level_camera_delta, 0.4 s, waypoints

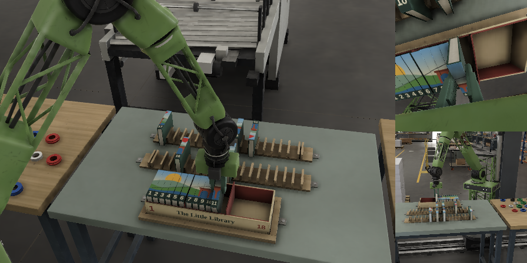R 14 847 818, 2 100 4, 97 -1 -25, 19. Base. Camera 933, -3 61 79, 100 6 0

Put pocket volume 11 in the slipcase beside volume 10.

R500501500499500501514 B500500500
